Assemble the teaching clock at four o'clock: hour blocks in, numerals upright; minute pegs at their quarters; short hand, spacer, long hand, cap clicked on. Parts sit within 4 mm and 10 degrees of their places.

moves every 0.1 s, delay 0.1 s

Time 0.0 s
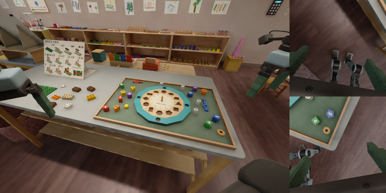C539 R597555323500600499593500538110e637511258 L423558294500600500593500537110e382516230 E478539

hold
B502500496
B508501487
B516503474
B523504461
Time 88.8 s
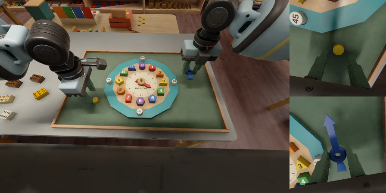C560 R543586327501600500600499496031e606541285 L449592303500600500500500400039e377530275 E501560

R440499494e455499520
R441500494500499501500e454497517
R442501494e453498514
R448502494e456500510
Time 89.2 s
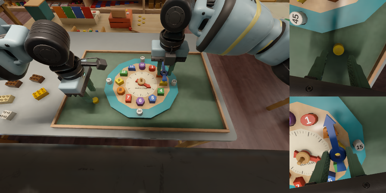C560 R517585324501600500600499497031e586540294 L449592303500600500500500400039e377530275 E501560

R457503495e463502506
R472503497e476501503
R486504499
R495502500
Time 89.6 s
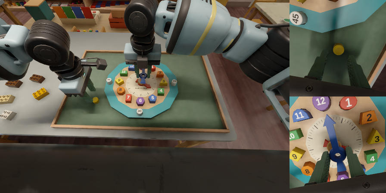C560 R498587322500600500600500497031e570540297 L449592303500600500500500400039e377530275 E501560

hold
hold
R501501500 L500502499
R501503500500500499500 L500504499
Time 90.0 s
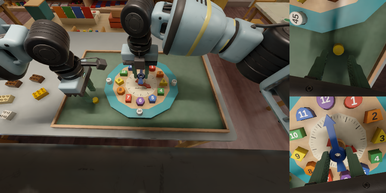C560 R497587322500600500600500497031e569540297 L449592303500600500500500400039e377530275 E501560

R501505500 L500507499
R500507500 L500510499
R500509501 L500513500
R500510501 L500515500
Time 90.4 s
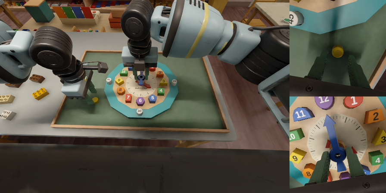C560 R497590322501600500600499497031e569541297 L449596302500600500500500400039e377531275 E501560

R500509500 L500514500
R500507500 L500511500
R500504500 L500506500
R500502500500500500510 L500502500500499500479
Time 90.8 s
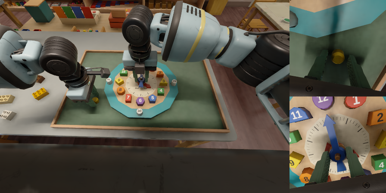C560 R497593322501600500600499497031e569544297 L449601302500600500500500400039e377534276 E501560

hold
hold
hold
R500499500
R500496500 L500496500
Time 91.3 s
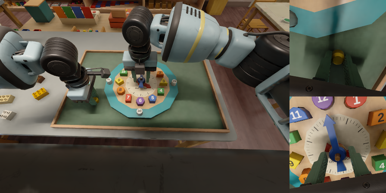C560 R497593322501600500600499497041e569544297 L449601302500600500501500400023e377534276 E501560

R500491500 L501491500e500492500
R501481500 L502480501
R503473499500500500528 L505471502
R514473499e513483499 L511467505
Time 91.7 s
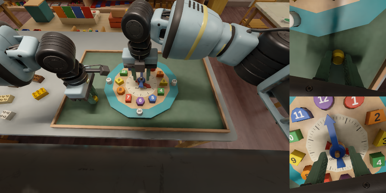C560 R497589322501600500600499497041e569542297 L449596302500600500501500400023e378531276 E501560

R527479499 L517470507
R542488500 L525480510500501500500
R554497499 L531491513
R560500499 L536498516e532496523
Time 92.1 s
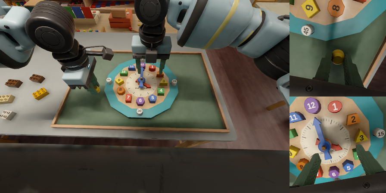C560 R508580322501600500600499497069e579537296 L457584305500600500500500400023e384526281 E501560

R561500498 L540500517e536495523
R561500498 L542500517e539497522
R561500498 L542500518e540498520
R561500498 L540500517
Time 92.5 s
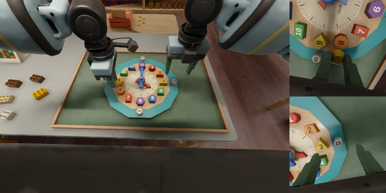C560 R535580321501600500600499497069e602538287 L474584312500600499500499400023e400524291 E501560

R561500498 L537500516
R561500498e539498466 L532500513
R560500499e534496466 L526500511
R556501498 L519502508
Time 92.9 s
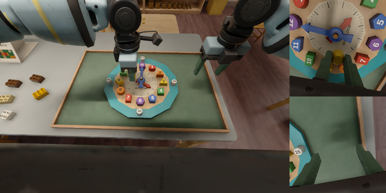C560 R562580320500600500600500497069e621539273 L490584319500600499500499400023e416525297 E501560

R549502498 L513503506
R532502499 L507504503
R516501500 L502503502
R506501500
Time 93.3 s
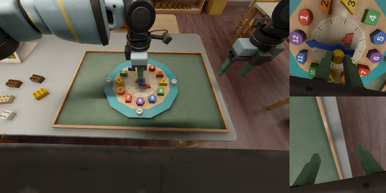C560 R582581319500600500600500497069e631539262 L496585322500600500500500400023e423526299 E501560

L500500500
hold
hold
L500501499500500500490
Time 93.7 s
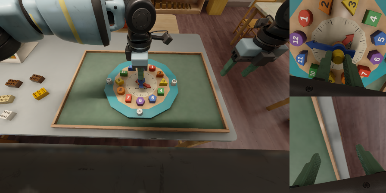C560 R584581319500600500600500497069e632539261 L497585322500600500500500400023e423526299 E501560

L500503498
L499505499
L499506500
L500506500
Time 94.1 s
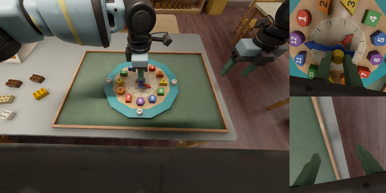C560 R584581319500600500600500497069e632539261 L496587322500600500500500400023e423527299 E501560

L500506500
L500506500
L500506500
L500507500
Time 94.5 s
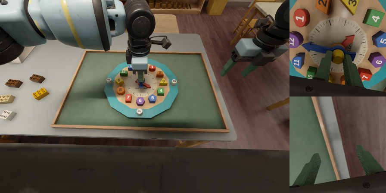C560 R584581319500600500600500497069e632539261 L496589322500600500500500400023e423528299 E501560

R500501501 L500510500
hold
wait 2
L500513500
L500516500
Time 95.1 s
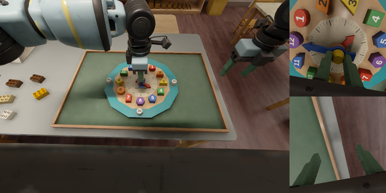C560 R584581319500600500600500497069e632539261 L497589322500600500500500400023e423528299 E501560

L500517500
hold
hold
L500520500
L499523500
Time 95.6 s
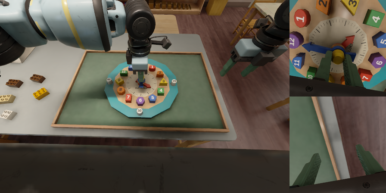C560 R584581319500600500600500497069e632539261 L497589322500600501500501400023e423529300 E501560

L499524500
Le502506501
hold
hold
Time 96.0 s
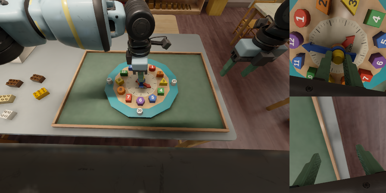C560 R584581319500600500600500497069e632539262 L497589323501600501500501400023e423528300 E501560

L500513500
L500504500
L500501500
L500499500
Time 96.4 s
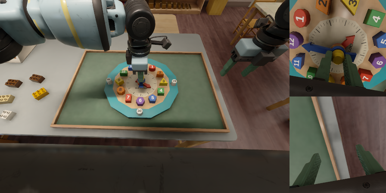C560 R584581319500600500600500497069e632539261 L496589322500600500500500400023e423527299 E501560

hold
hold
L500499500500500500513
hold
L500499500499500500500
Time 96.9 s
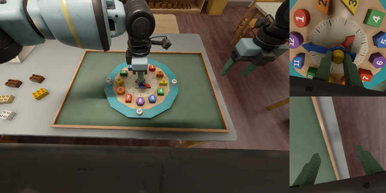C560 R584581319500600500600500497069e632539261 L496589322500600501500501400024e423527299 E501560

hold
L500500499
L500496499
L500491500
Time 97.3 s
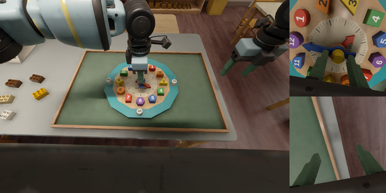C560 R584581319500600500600500497069e632539261 L496589322500600500500500400036e423527299 E501560

L497481500
L492472498500500500540
L481468495500500500540
L469471493500500500540e471484490
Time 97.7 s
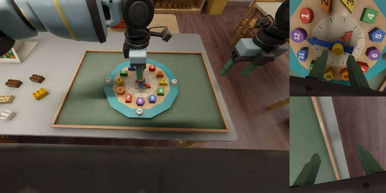C560 R584581319500600500600500497069e632539261 L495581321500600500500500400044e421524298 E501560

L456482491500500500540e458488485
L448492488499500500537e450497481
L444498487e448502477
L444500487
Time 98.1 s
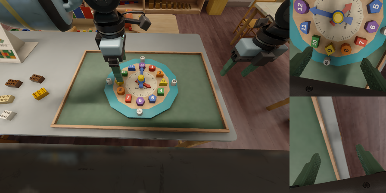C560 R584581319500600500600500497069e632539261 L477572317501600500500500400102e404519292 E501560

L444500486
L446501487
L454502489e464505470
L464502492500499501500e475503476
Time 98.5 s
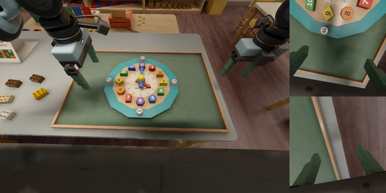C560 R584581319500600500600500497069e632539261 L452572312501600500500500400110e382522279 E501560

L477502495e484503484
L489503497e492503492
L496501499
hold
